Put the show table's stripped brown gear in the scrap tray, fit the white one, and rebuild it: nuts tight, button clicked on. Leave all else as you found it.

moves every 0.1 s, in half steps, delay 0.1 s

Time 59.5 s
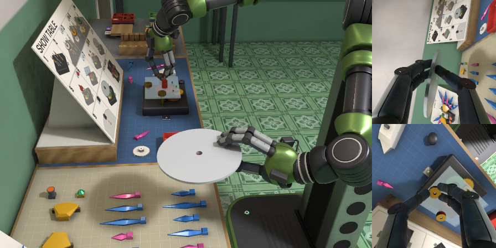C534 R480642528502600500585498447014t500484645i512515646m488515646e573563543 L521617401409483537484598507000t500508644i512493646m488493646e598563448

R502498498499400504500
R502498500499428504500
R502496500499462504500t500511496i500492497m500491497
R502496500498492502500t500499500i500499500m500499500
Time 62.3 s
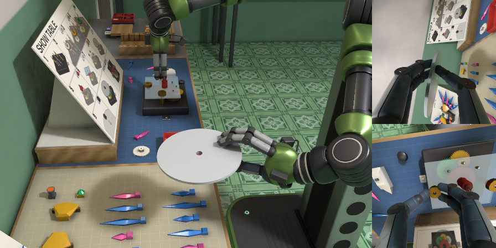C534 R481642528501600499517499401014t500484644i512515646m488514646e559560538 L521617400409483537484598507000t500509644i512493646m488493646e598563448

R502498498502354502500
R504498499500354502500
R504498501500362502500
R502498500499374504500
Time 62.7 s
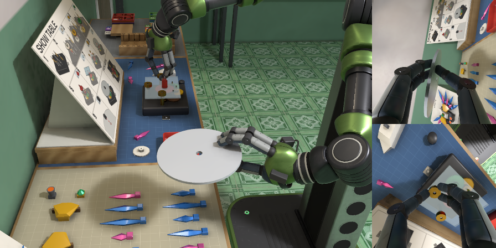C534 R480642527502600500579498438014t500483644i512515646m488514646e573563543 L521617400409483537484598507000t500509644i512493646m488493646e598563448

R502496500499398506500
R502496502499428506500
R502496502499462504500t500511496i500492497m500492497
R500494502500492502500t500499500i500499500m500499500
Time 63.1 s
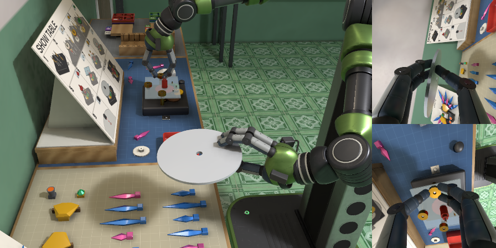C534 R480642527501600501600499499014t500483644i512515646m488514646e579564545 L522617400409483536484598507000t500509644i512493646m488493646e598563448

R502494502500526500500t500498500i500501500m500501500
R502494502498560500500t500497500i500502500m500502500
R502494502498594500500t500497500i500504500m500503500
R502496502500620502500
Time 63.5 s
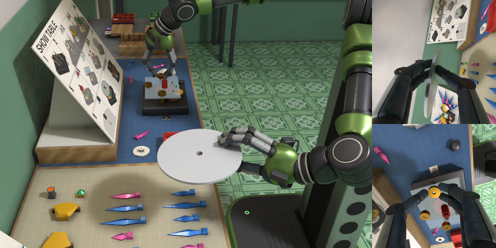C534 R481641527501600500598499482020t500480645i512517646m488517647e579564545 L522617400409483537484598507000t500509644i512493646m488493646e598563448

R500496502502634502500
R500496502502642502500i500502500m500503500
R500496502502644500500i500502500
R502498502502646500500t500499500
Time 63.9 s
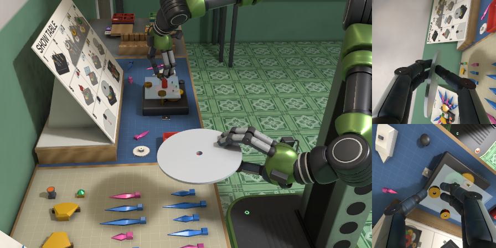C534 R481641528500600499559499419025t500478645i512520647m488520647e572563542 L521617400409483536484598507000t500509644i512493646m488493646e598563448

R502498500502646498500m500502500
R504500501502646498500m500501500
R504500501501638496500
R506502501501626496500
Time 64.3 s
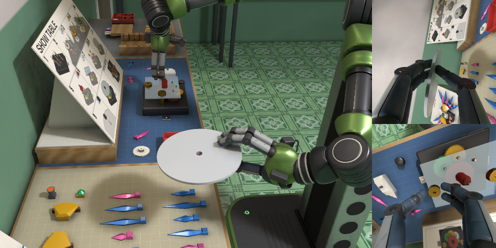C534 R481641528499600500480499402027t500477645i512521647m488522647e558560537 L521617400409483536484598507000t500509644i512493646m488493646e598563448

R506500501499602496500t500504501i500495500m500495500
R504500501498572498500
R504498501498542498500t500504500i500495500m500495500
R502498500500520500500t500506500i500495500m500494500
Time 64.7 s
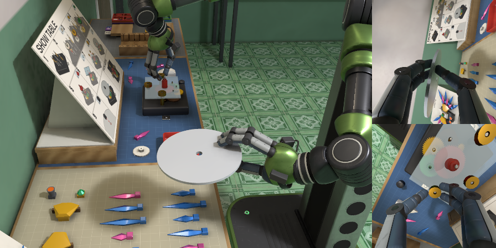C534 R481642528500600500433500425022t500480646i512519647m488519647e548556536 L521617400409483536484598507000t500509644i512493646m488493646e598563448

Rt500501500i500500499m500494500
Rt500501499i500498499m500498499
Rt500510496i500492497m500493497
Rt500517492i500486495m500488494
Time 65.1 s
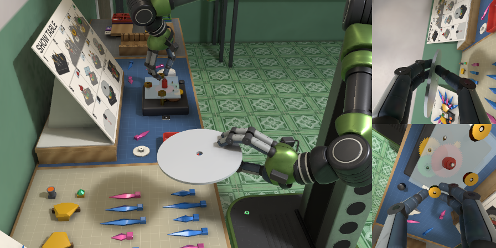C534 R481641528500600500427500432018t500481646i512517647m488516647e547556536 L521617400409483536484598507000t500509644i512493646m488493646e598563448

Rt500517493m500487495
R502498500500492500500
R502498500500478500500i500487495m500487495
R500498500500450500500
R500500500500422500500t500516493i500486495m500486495
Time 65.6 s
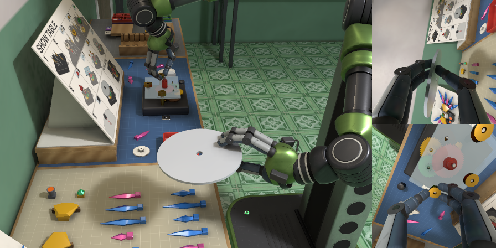C534 R481642528500600500430500429015t500483645i512516646m488515646e547556536 L521617400409483537484598507000t500509644i512493646m488493646e598563448

R500500500500392500500t500517493
R500500500500374500500t500518492i500485495m500485494
R500498500500362500500t500521491i500484494m500484493
R500498500502356500500t500522490m500483493
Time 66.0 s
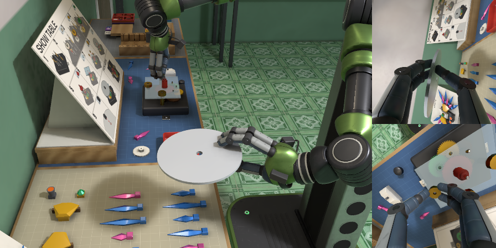C534 R481642528500600499476499403014t500483645i512515646m488515646e555559537 L522617400409483537484598507000t500509644i512493646m488493646e598563448

R500500500502354502500
R502500498502354502500i500484493
R502500498500356502500
R502498498500358502500
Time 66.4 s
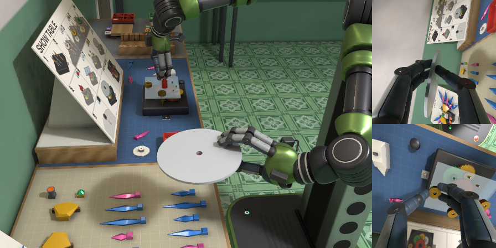C534 R481642528501600500556499417014t500483645i512515646m488514646e568563541 L521617400409483537484598507000t500509644i512493646m488493646e598563448

R502498500500368502500
R502498500499384504500
R500498500499414504500
R500498500499444504500t500517493i500488496m500487495
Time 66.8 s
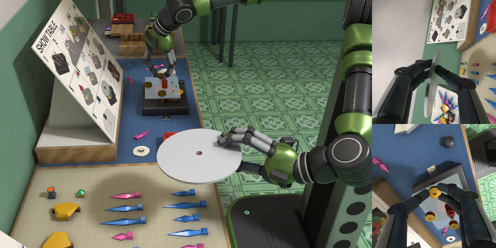C534 R480642527502600501598498480014t500483645i512514646m488514646e578564545 L521617400409483537484598507000t500509644i512493646m488493646e598563448

R500496500497478503500t500506498i500496499m500495499
R500496500498508502500t500499500i500501500m500501500
R502494500498546500500t500498500i500501500m500502500
R502494502500578500500t500497500i500502499m500503499
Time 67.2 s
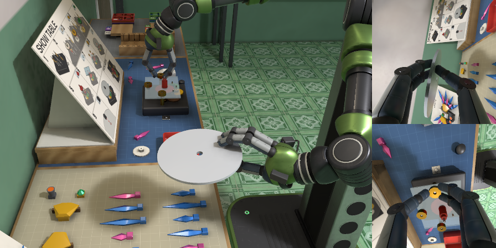C534 R480641527500600500600500500016t500482645i512516647m488516647e580564545 L522617400409483536484598507000t500509644i512493646m488493646e598563448

R502496502500608500500t500497499i500503499m500503499
R502496502502626502500t500497500
R502498502502638502500i500502500
R500496502502644502500t500500501i500502500m500502500
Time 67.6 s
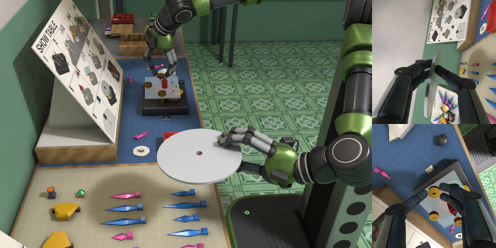C534 R481641528501600499586498450023t500479645i512519646m488519646e575564544 L521617400409483537484598507000t500509644i512493646m488493646e598563448

R502498502502646500500t500500501i500502501m500502501
R502498502502646498500
R504498501502644498500t500499500
R504500501500642498500i500501500m500501500
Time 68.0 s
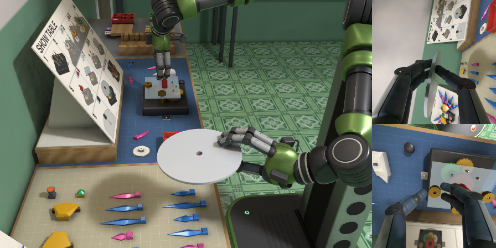C534 R481641528499600499521499402026t500478646i512521646m488521647e563561539 L521617400409483536484598507000t500509644i512493646m488493646e598563448

R506500501500632498500
R506502501501618496500t500505500i500496500m500495500
R504500501499588496500i500495500
R504500501498556498500t500505500i500495500m500495500
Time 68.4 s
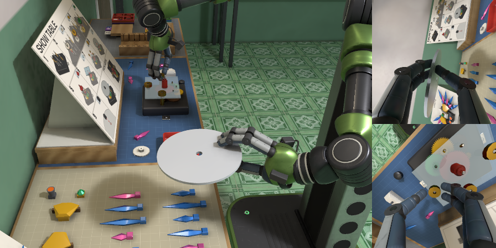C534 R481641528499600500447499415026t500478645i512521647m488521647e551557536 L521617400409483536484598507000t500509644i512493646m488493646e598563448

R502498500498520498500t500505500i500495500m500494500
R502498500500492500500t500501500i500495500m500494500
R502500500500456500500t500505498i500497499m500496498
R502500500500424500500t500514494i500490496m500490496
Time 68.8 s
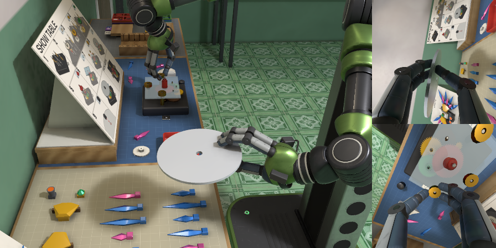C534 R481641528500600500430500428017t500482646i512517647m488516648e547556536 L521617400409483536484598507000t500509644i512493646m488493646e598563448

R502500500500392500500t500522490i500484493m500485493
R500500500500372500500t500523488i500483492m500483492
R500498500500360500500t500523489i500483493m500483493
R500498498502356500500
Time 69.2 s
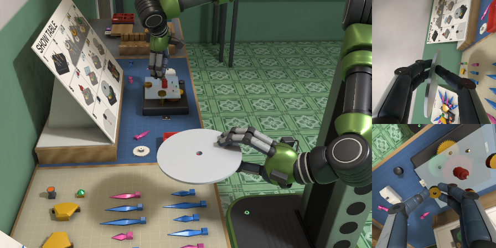C534 R481642528500600499476499403014t500484645i512515646m488515646e555559537 L521617400409483537484598507000t500509644i512493646m488493646e598563448

R502498498502354502500
R502498498502354502500i500483493
R502498498500354502500
R504498499500356502500
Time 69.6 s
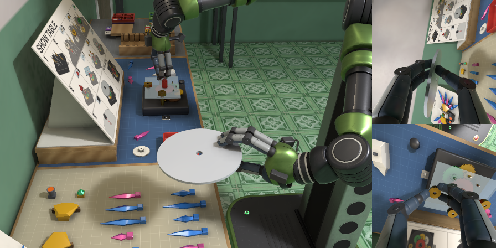C534 R480642528501600499555499417014t500484645i512515646m488515646e568562541 L521617400409483537484598507000t500509644i512493646m488493646e598563448

R502498500499368504500
R502496500499384504500
R502496500499414504500
R502496500499444504500t500517493i500487495m500487495
